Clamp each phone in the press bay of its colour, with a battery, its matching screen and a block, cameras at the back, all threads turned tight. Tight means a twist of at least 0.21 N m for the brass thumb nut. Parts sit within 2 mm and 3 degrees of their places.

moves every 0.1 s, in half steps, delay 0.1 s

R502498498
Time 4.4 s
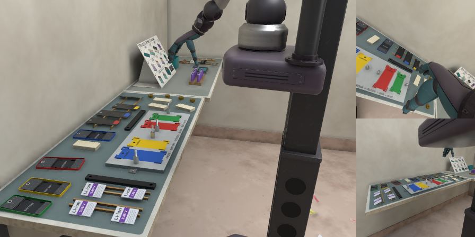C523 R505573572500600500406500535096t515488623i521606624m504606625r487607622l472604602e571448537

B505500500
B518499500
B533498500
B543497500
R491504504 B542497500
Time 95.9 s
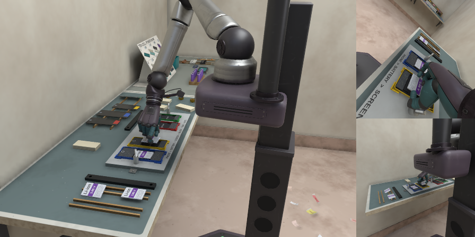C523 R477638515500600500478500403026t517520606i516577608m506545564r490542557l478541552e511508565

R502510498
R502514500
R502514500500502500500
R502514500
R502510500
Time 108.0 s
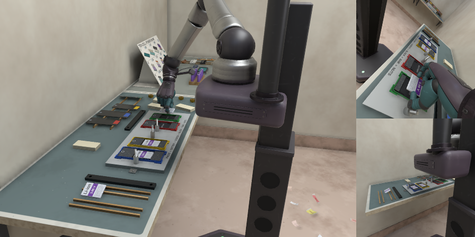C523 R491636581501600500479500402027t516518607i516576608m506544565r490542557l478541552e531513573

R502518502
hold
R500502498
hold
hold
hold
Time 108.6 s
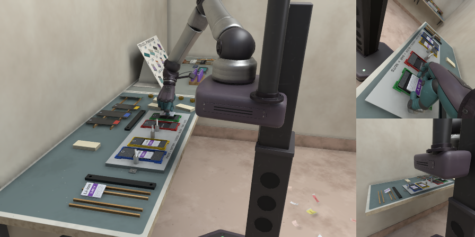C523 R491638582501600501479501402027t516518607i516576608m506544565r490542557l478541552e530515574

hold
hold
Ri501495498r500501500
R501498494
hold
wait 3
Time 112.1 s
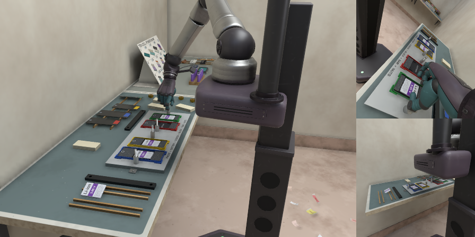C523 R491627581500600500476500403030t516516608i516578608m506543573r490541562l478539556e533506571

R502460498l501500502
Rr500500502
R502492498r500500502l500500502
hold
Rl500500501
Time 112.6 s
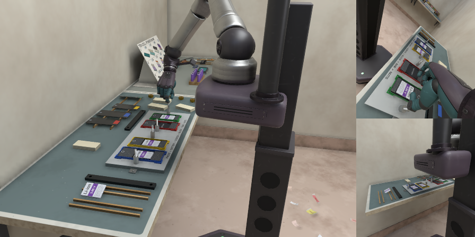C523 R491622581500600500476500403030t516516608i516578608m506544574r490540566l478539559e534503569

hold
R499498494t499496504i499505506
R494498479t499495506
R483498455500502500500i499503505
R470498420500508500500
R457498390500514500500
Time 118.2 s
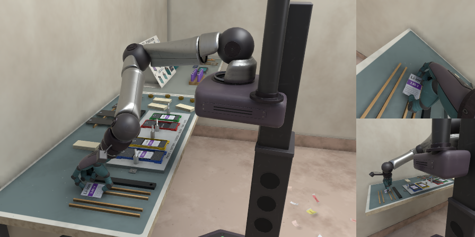C523 R436643442502600500402502522037t515511614i515582614m506544574r490540566l478539559e463560521

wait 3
Rt500501500i500499500
Rt500505499i501495499m500500499r500501498l501500499
Rt500506499i501494499m500500497r500500497l501500497
Rr500500497
Rm500500497r500500497l501500497
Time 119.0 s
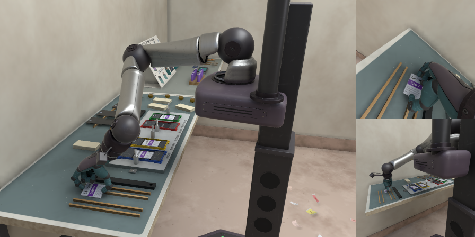C523 R436643442502600500402501522035t515512613i515582613m506544572r490540564l479539557e463560521

R504502501m500500497r500500497
Rm500500497r500500497l500500498
hold
Ri500495499m500500497r500501497l500501498
hold
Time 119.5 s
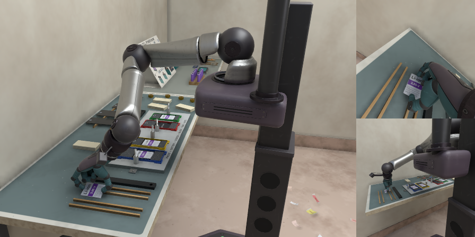C523 R436643442501600500402501522035t515512613i515581613m506544567r490540560l479540554e463560521

R504500501
R504498501t500504499m500501498r500501499l500501499
R502494502
R502488502
R502468502t500505499r499501499e501492506
R503444504
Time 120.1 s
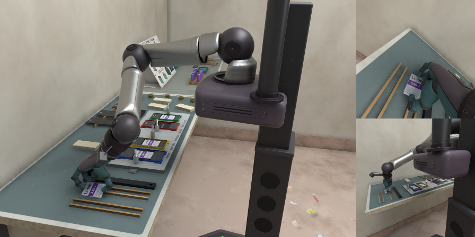C523 R436642442502600500402502522036t515512612i515581613m506545564r490542558l478541552e463559522

R507412515
R515392532e510438547
R530390565e527436574
R543404601e550438606
R555430632e574440632
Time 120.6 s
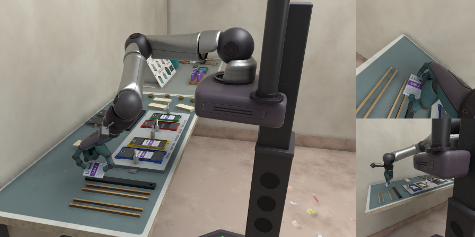C523 R439624450501600500402501522036t515512612i515581613m506545564r490542557l478541552e466549532

R563452650e598448643
R569472657e619452645
R569484659e642454645
R569492661e662446636
R569496661e682446620
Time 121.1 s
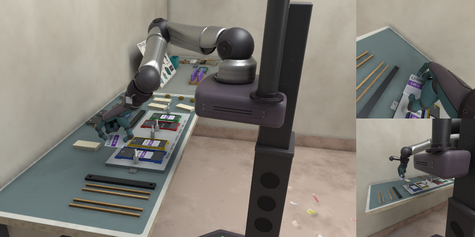C523 R451617480501600500402501522036t515512612i515581613m506545564r490542557l478541552e490539560

R571498661e701438604
R571500661e714432581
R571500661e728424558
R569500661e728418529
R569500661500500502500e720414500
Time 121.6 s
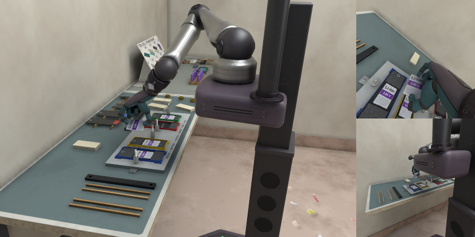C523 R464617512502600500402502522036t515512612i515581613m506545564r490542557l478541552e531526577

R569502659e702412478
R569508659e674420461
R569516657e641432453
R566534654e611460461
R562552643e581492475
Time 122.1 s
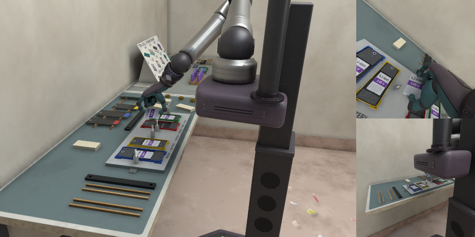C523 R475619540501600500402501522036t515512612i515581613m506545564r490542557l478541552e560513573

R549574612e556536497
R536586576e539568512
R521578541e524574518
R509558516e511564514
R503532504e506538509
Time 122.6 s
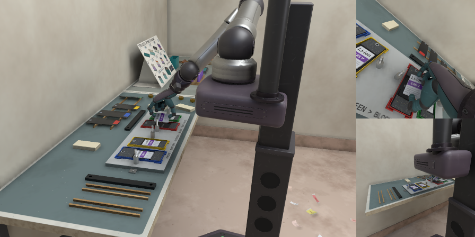C523 R483634559501600500402501522036t515512612i515581613m506545564r490542557l478541552e572521572

Re503520504
hold
hold
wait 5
R500500498
hold
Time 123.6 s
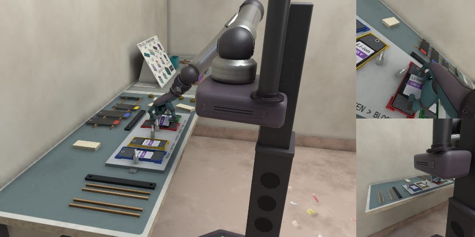C523 R483636559501600500402501522036t515512612i515581613m506545564r490542557l478541552e572523572

hold
R500502498
R499506496
R499510496500498500500
R499512496
R501514496
R501514496
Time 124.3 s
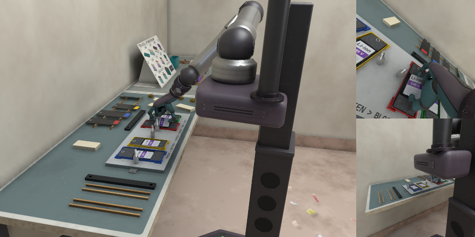C523 R483638559501600500402501521036t515512612i515581613m506545564r490542557l478541552e572526573

R502516498
R502514498
R500510500
R500506498
hold
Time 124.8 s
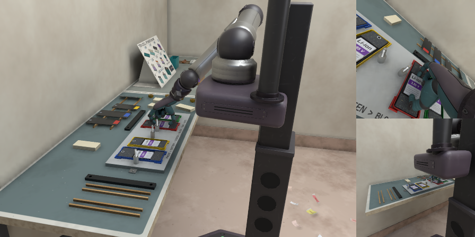C523 R483640558501600500402501521036t515512612i515581613m506545564r490542557l478541552e573528574

hold
hold
Rt500503500i501498500
R502500498t500501500i500500501
R502498498t500498503i500502504
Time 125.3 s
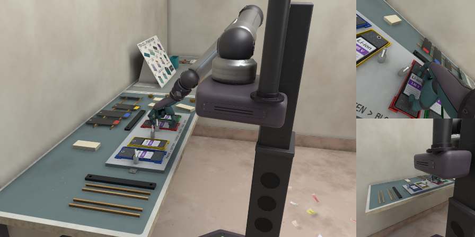C523 R483640558500600500402500521036t515512612i515581613m506545564r490542557l478541552e573529574

R502496498t500497504i500503504
R500494498
R500492498
R500474498t499497501i500504501
R500452498t499497501
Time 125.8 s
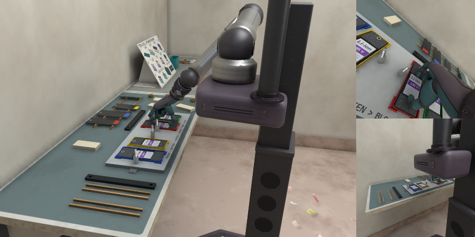C523 R483639558501600500402501521039t515510616i515583617m506545564r490542557l478541552e572526573

R500424498t500499500m500499502r500500502l500500502e491412477
R500408498m500499505l500500503e489392467
R501416496m500500506r500499506l500499503
R502438498m500500506l500500503
R502464498m500500505r500500503l501498503
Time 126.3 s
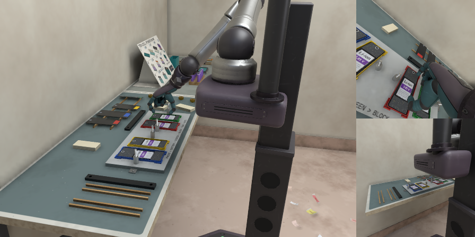C523 R483624558501600500402501521041t515509616i515585617m506544571r490541563l478540556e571509568

Rr500500502l501499503
Rr500500502l501499503
Rm500500501
Rr500499501
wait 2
B501495500
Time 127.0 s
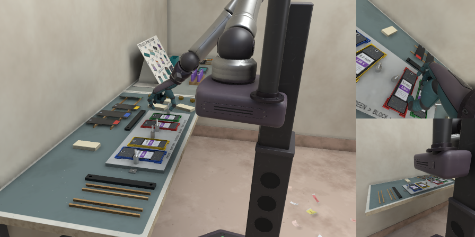C523 R483622558501600500402501521040t515509616i515585617m506544574r490540566l479539560e570506567

B502486500
B504474500
B505464500
B506455500
B507448500
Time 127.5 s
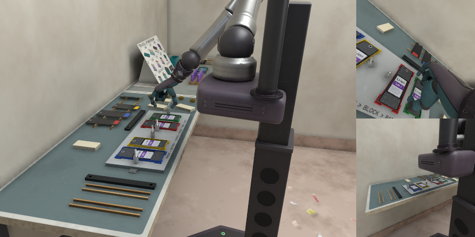C523 R486622570501600500402501521040t515509616i515585617m506544574r490540566l479539560e573506581

B509442501
B510437501
B510433500
B509431500
B509432500
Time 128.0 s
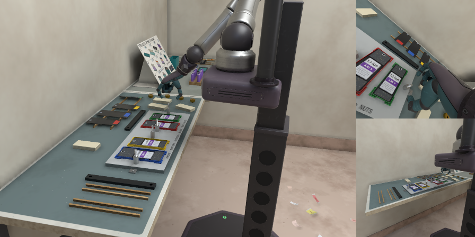C523 R492622602501600500402501521040t515509616i515585617m506544574r490540566l479539560e580506614

B509434501
B509437500
B509441500
B508447500
B507455501
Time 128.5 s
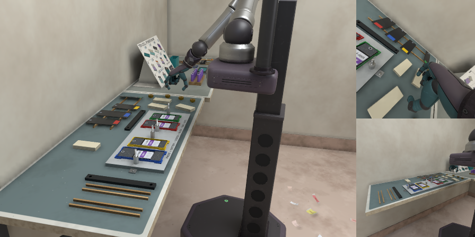C523 R500622636501600500402501521040t515509616i515585617m506544574r490540566l479539560e587506647

B505464500
B503474500
B502484500
hold
hold
